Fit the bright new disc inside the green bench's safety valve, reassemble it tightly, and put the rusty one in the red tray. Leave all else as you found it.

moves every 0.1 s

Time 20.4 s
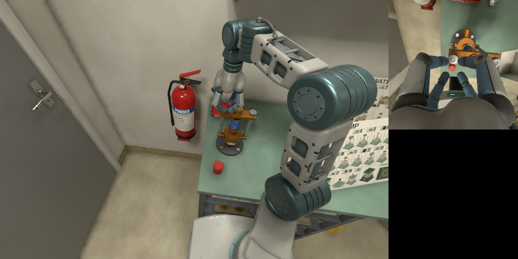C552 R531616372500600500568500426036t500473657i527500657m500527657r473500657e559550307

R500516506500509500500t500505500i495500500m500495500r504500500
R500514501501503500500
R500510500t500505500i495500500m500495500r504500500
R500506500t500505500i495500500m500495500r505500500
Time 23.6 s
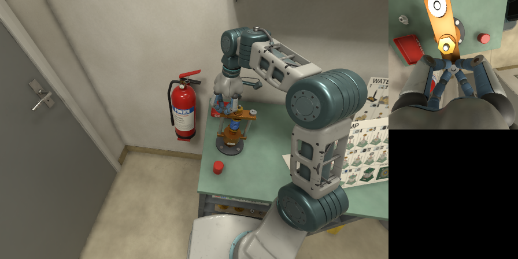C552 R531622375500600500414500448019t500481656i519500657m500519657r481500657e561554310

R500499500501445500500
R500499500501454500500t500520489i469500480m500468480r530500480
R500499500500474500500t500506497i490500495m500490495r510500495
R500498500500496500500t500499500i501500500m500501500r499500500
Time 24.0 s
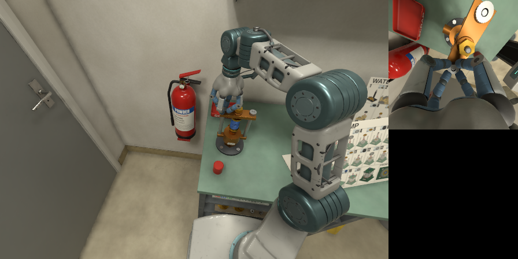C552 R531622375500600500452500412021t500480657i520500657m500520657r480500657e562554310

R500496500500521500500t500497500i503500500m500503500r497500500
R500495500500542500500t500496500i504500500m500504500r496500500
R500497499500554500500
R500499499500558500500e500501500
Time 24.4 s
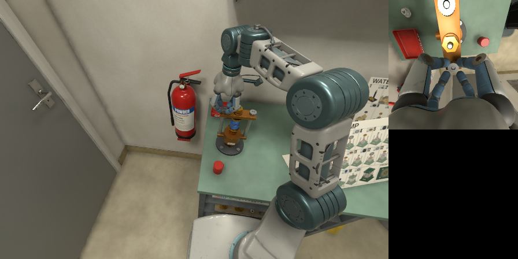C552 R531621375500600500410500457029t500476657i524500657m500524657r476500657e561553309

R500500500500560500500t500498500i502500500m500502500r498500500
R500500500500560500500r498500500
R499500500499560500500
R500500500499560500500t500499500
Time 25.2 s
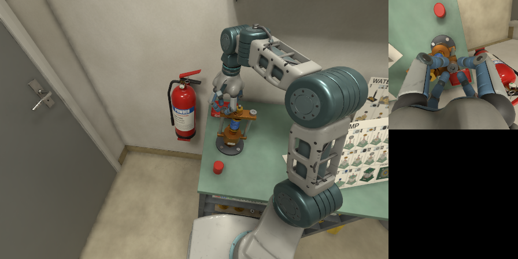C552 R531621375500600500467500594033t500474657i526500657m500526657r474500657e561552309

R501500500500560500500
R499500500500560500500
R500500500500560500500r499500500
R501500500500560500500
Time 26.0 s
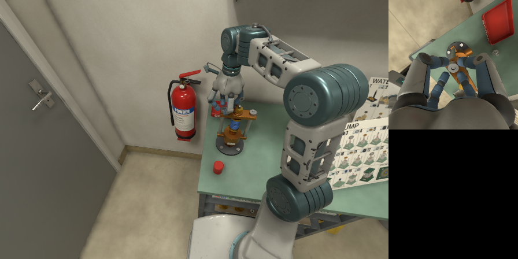C552 R531621375500600500600500501033t500474657i526500657m500526657r473500657e559551309

R500500500500560500500e500500500
R500501500500560500500t500503500i496500500m500495500r504500500
R501504500500556500500
R500505500500547500500t500503500i496500500m500495500r504500500
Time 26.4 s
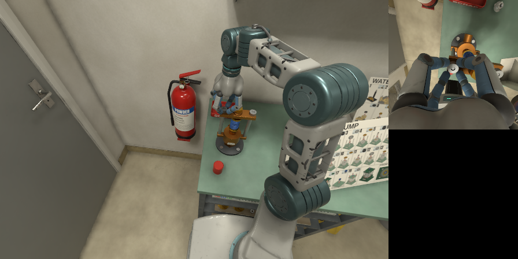C552 R531622375500600500567500425027t500477657i523500657m500522657r476500657e558550309

R499504500500527500500t500503501i496500500m500495500r504500500
R500501500500509500500t500503501i496500501m500499500r504500501
R500500500500501500500t500504500i498500500m500501499r501500500
R499501500t500506497i490500496m500489495r510500496
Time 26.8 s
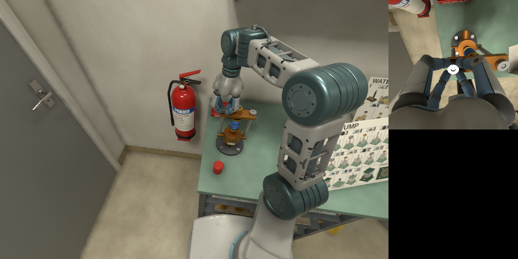C552 R531622375500600500554500416024t500479658i521500658m500522658r478500658e558550308

Rt500517490i473500484m500471483r527500484
Rt500526483i460500470m500458470r540500471
Rt500527482i458500467m500457467r541500468
hold
Ri459500468
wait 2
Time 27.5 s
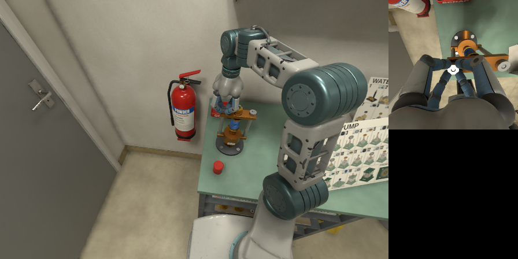C552 R531623375500600500554500416019t500481656i519500657m500519657r481500657e558550308

R499500499500479500500t500524485i462500471m500460471r538500472
R499500499500458500500t500520488i467501477m500465477r533501478
R499500499500446500500t500518490i470501480m500469481r529501481
R499499500500441501500t500516492i473501483m500472484r527501484
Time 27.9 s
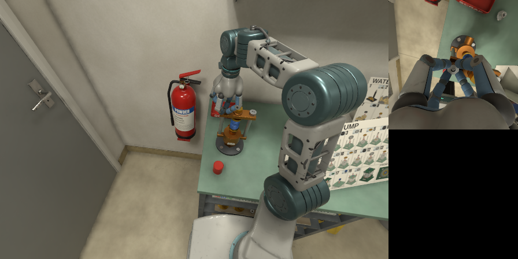C552 R531623375500600500582500443019t500481656i519500657m500519657r481500657e558550309

R499500500500439501500t500514492i475501484m500474485r525501485
R499500499500439500500t500513493i476501486m500475486r523501486
R499500500500440500500t500513494i477501487m500476487r522501487e505504501
R499500500500440500500t500512494i478501487m500477488r521501488
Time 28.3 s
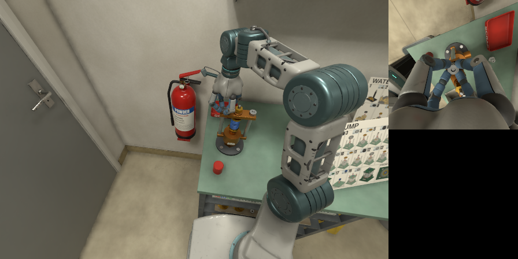C552 R531623375500600500592500539020t500481656i519500657m500520657r480500657e559551309

R500500500500440501500i479501488r521501488
R499500500499440500500t500512494i479501488m500478488r521501488
R499500500500439500500t500511495i479501489m500478489r520501489
R500500500500439500500i479501489r520501489
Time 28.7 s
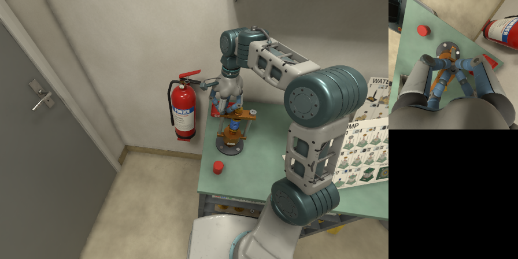C552 R531623375500600500538500593020t500480656i519500657m500520657r480500657e560552309

R500500500500440500500i480501489m500479489r520501489
R499500500499440500500i480501489r520501489
R499500500500440500500i480501489r520501489
R499500500500440500500i480501489r520501489
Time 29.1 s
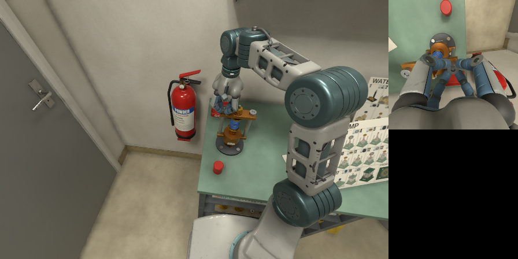C552 R531623375500600500442500581020t500480656i519500657m500519657r480500657e560552309

R499500500500440500500i480502489r520502489e503505501
R499500500500440500500i480502489r520502489
R499500500500440500500i480502489r520502489
R499500500500440499500i480502489r520502489
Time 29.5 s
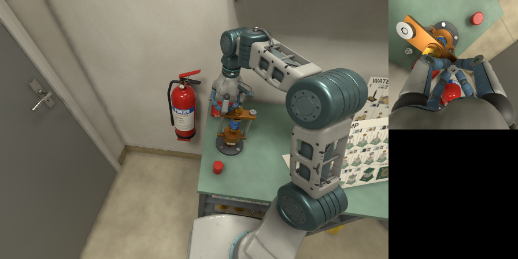C552 R531622375500600500401500516020t500480656i519500657m500519657r480500657e561554310

R499500500500439500500i480502489r520502489
R499500500500440500500i480502489r520502489
R499500500500444500500i480502489r520502489
R499500500500451500500t500508496i484501492m500484492r515501492
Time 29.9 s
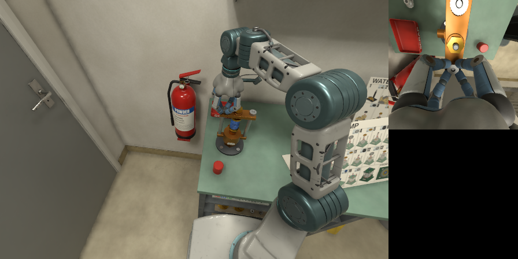C552 R531622375500600500425500434020t500480656i519500657m500519657r480500657e561554310

R499499500500470500500t500503499i495500498m500495498r505500498
R499498500501493500500t500499500i501500500m500501500r499500500
R499497500501519500500t500497500i503500500m500503500r497500500
R499496500500541500500t500496500i503500500m500504500r496500500
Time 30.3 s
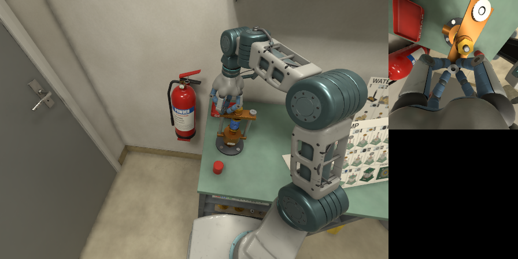C552 R531622375500600500443500418025t500478657i522500658m500522657r478500657e561554309

R500497500500553500500
R500499500500558500500i501500499e500501500
R501499500500560500500i502500500m500502500
R501500500500561500500i502500500r499500500
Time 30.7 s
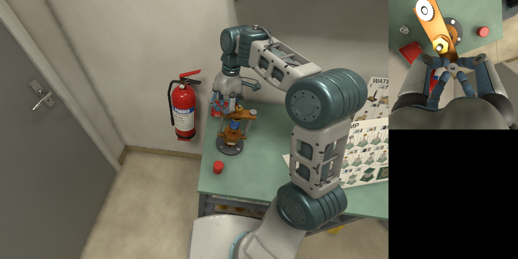C552 R531621375500600500401500487031t500475657i524500657m500525657r475500657e561553309

R500500500500560500500t500499500r499500500
R500500500500560500500m500501500r499500500
R500500500500560500500i501500500
R500500500500560500500r499500500
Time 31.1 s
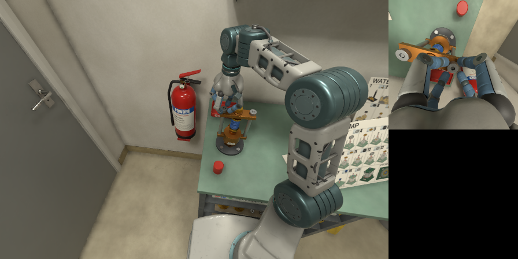C552 R531621375501600500421500561033t500474657i526500657m500526657r474500657e560552309

R500500500500560501500
R500500500500560501500e502500501
R500500500500560500500
R501500500500560500500
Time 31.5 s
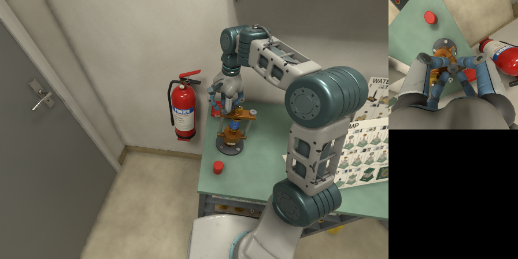C552 R531621375500600500509500600033t500474657i526500657m500526658r474500657e560552309

R500500500500560500500
R500499500500560500500
R500500500500560500500
R500500500500560500500
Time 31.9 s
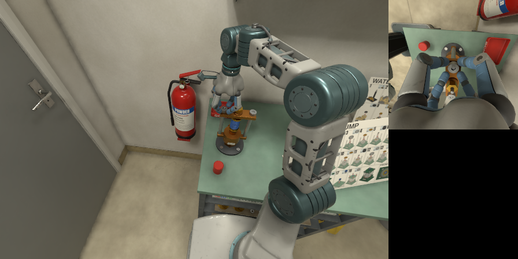C552 R531621375500600500583500556033t500474657i526500657m500526658r474500657e559551309

R500500500500560500500e501500499
R500500500500561500500
R500500500500561500500
R500500500501559500500t500504500i495500500m500495500r504500500
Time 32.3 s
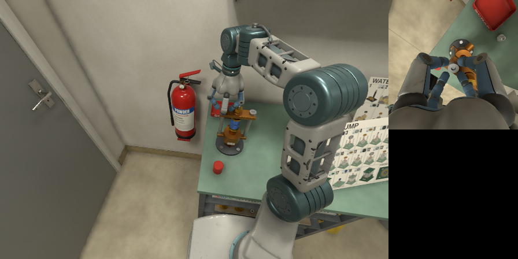C552 R531621375500600500595500469033t500474657i526500657m500526658r474500657e558551309

R500503500500555500500
R500505500500549500500i495500500m500495500r504500500
R500505500500530500500t500504500i495500500m500495500r504500500
Ri501500500m500499500r504500501
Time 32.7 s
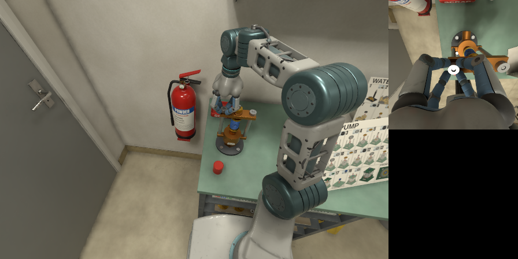C552 R531622375500600500555500417024t500479657i522500658m500522658r478500657e557550308

R500501499500501500500t500504501i501500500r504500501
Rt500502499i493500497m500494497r504500498
R500501500500496500500t500507496i485500493m500485493r512500493
R500501500500479500500t500512493i478500489m500477489r518500489
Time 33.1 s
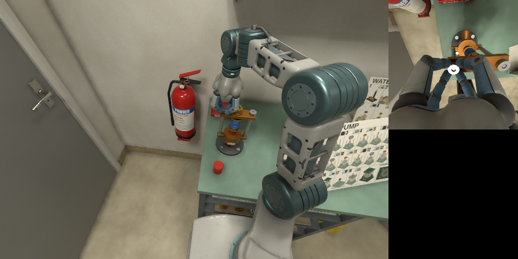C552 R531623375500600500556500417022t500480657i521500657m500521657r480500657e557550308

R500500500500460500500t500513493i478500489m500478488r519500489
R500500500500447500500
R500500500500442500500t500512494m500479489e505503502
R500500500500440500500
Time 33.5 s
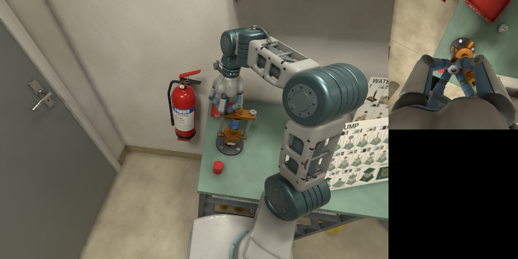C552 R531623375500600500596500473020t500481656i520500657m500520657r481500657e559551309

R500500500500440500500
R499500500500440500500
R499500500500440501500
R499500500500439501500
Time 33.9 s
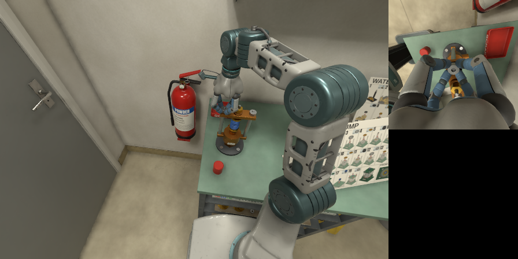C552 R531623375500600500587500549020t500481656i520500657m500520657r481500657e559551309

R499500500500439500500
R499500500500440500500
R499500500500440500500
R499500500500440500500e503505502
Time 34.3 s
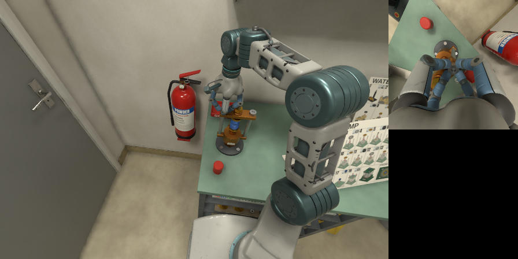C552 R531623375500600500505500600020t500481656i520500657m500520657r481500657e560552309

R499500500500440500500
R499500500500439500500
R499500500500439499500
R499500500500440499500
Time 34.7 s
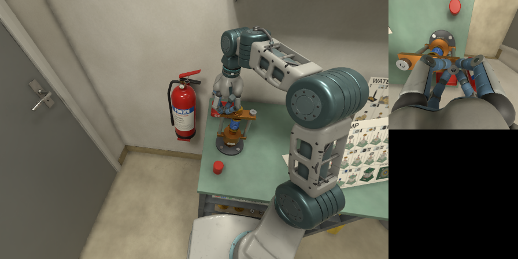C552 R531622375500600500425500566020t500481656i520500657m500520657r481500657e561553309

R499500500500440500500
R499500500500440500500
R499500499500440500500
R499500499500439500500
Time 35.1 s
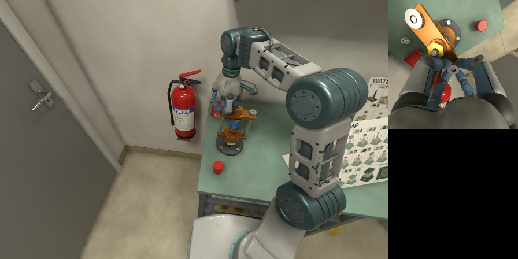C552 R531622375500600500401500483020t500481657i520500657m500520657r481500657e561553309

R499500499500440500500
R499500499500444500500
R499500499500451500500t500509495i485500492m499484492r514500492
R499499499500470500500t500503499i495500498m500495498r505500498
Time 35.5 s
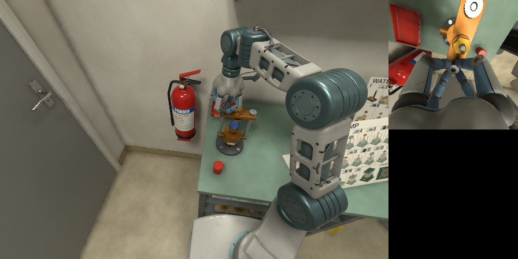C552 R531622375500600500445500416021t500480656i520500657m500520657r481500657e561554310

R499498499501493500500t500499500i501500500m500501500r499500500
R499497499501519500500t500497500i503500500m500503500r497500500
R499496499500540500500t500496500i504500500m500504500r496500500e501502500
R500497500500553500500
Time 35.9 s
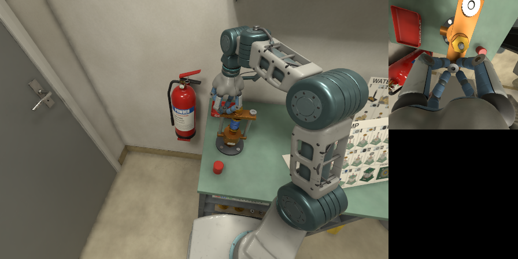C552 R531621375500600500430500429028t500476657i524500658m500523657r478500657e562554309

R501498500500558500500
R500499500500560500500m500502500
R500500500499560500500t500499500i501500500r498500500
R500500500499560500500
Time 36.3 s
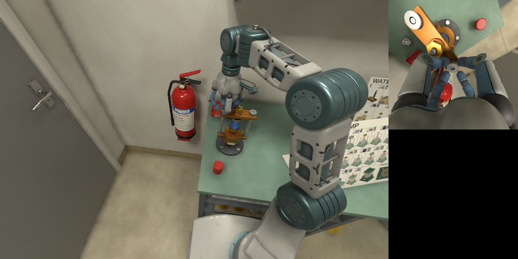C552 R531621375500600500400500498031t500475657i525500658m500525658r476500657e561553309

R501500500500561500500m500501500
R500500500500560500500
R500500500500560500500
R500500500500560500500e501501501
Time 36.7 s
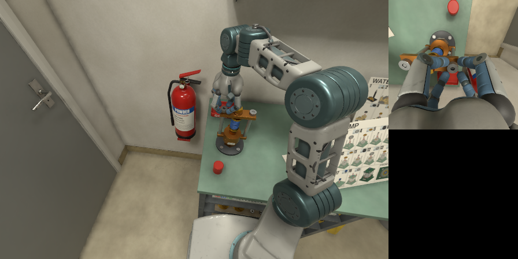C552 R531621375500600500436500577033t500474657i526500658m500526658r474500657e560552309

R500500500500560500500r499500501
R501500500500560500500t500499501
R500500500500560500500
R500500500500560500500
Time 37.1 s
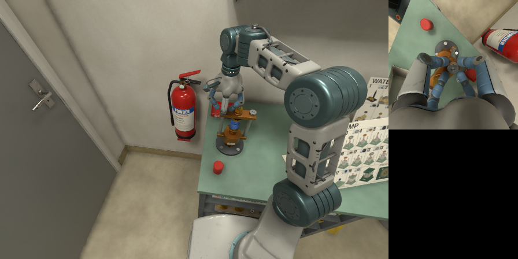C552 R531621375500600500520500598034t500474658i526500658m500526658r473500658e560552309

R500500500500560500500
R500500500501560500500
R500500500501560500500
R500500500500560500500
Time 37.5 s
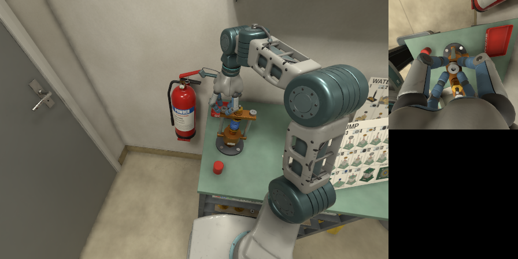C552 R531621375500600500593500536034t500473658i526500658m500526658r473500658e559551309

R500500500500560500500
R500500500500561500500
R500500499500560500500t500506500i495500500m500495500r506500500e500500499
R500502500500556500500
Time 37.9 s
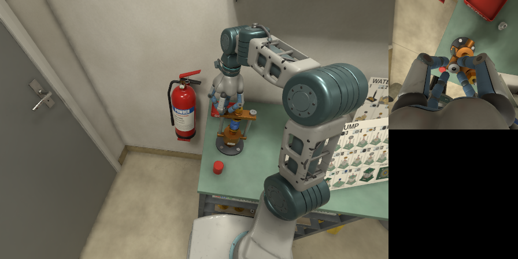C552 R531621375500600500591500459034t500473658i526500658m500526658r473500658e558550309

R501505500500548500500t500506500i495500500m500495500r506500500
R500503500500529500500t500506500i499500500m500495500r506500500
R500501500500511500500t500501499m500499499r506500499
Rt500504498i494500498m500495498r505500498
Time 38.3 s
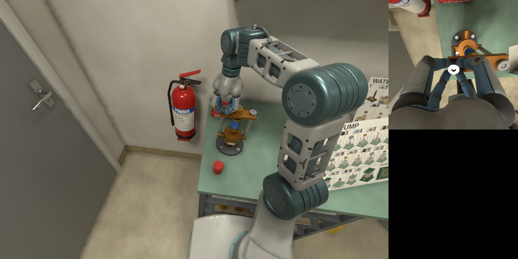C552 R531622375500600500554500416023t500479659i523500658m500522658r480500659e558550308

R500501500t500509495i485500494m500487494r512500494
Rt500512494i482500491m500484492r515500491
Rt500511495i484500492r515500492
R500500499500489500500
R500500499500469500500
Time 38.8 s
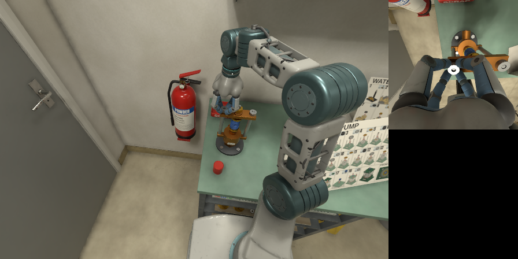C552 R531622375500600500559500419021t500481657i521500658m500520657r481500657e558550308

R500500500500452500500
R500499500500444500500t500512495i482500491m500483492r516500492
R500499500500441500500t500513494i480500490m500481490r518500490
R500500500500440500500t500514493i478500489m500479489r521500489
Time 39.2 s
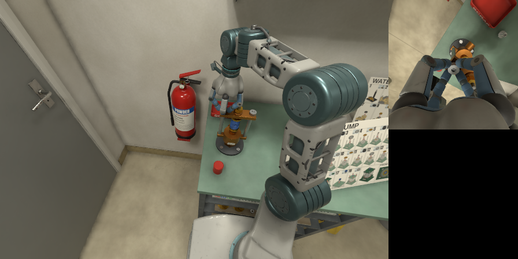C552 R531622375500600500599500484021t500481657i521500657m500520657r481500657e558550309

R500500500500440500500
R500499500500440501500e505504502
R500499501500440501500
R500499501500439500500
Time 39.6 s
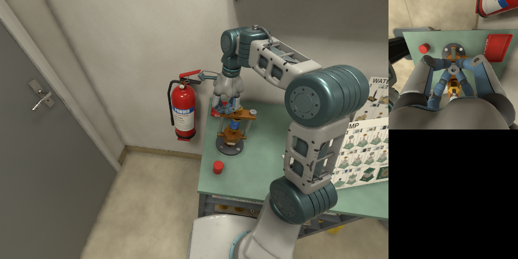C552 R531622375500600500574500567020t500481657i520500657m500520657r481500657e560552309

R499500500500439500500
R499500500500440500500
R499499500500440500500
R499499500500440500500
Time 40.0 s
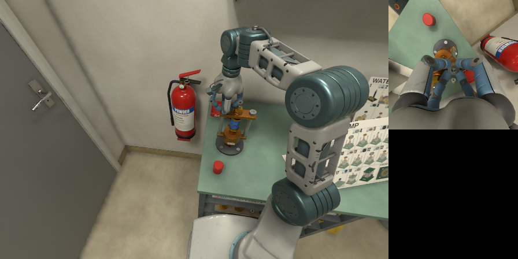C552 R531622375500600500494500600020t500481657i520500657m500520657r481500657e560552309

R499500500500440500500
R498500500500440500500
R498500500500439500500
R498500500500439500500
